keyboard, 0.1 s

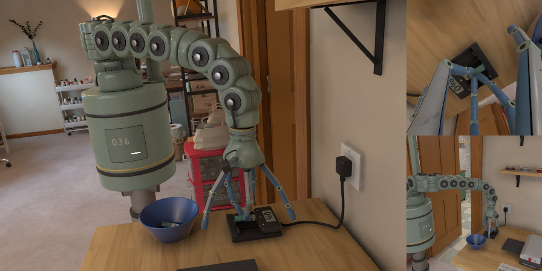R 55 446 727, -4 100 -1, -9 0 100, 7, tips 0 -9 191, 103 -33 189, 6 8 191, -6 8 191, -106 -34 189. Camera 488, -3 31 95, 99 11 0

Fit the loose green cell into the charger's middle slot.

> f2
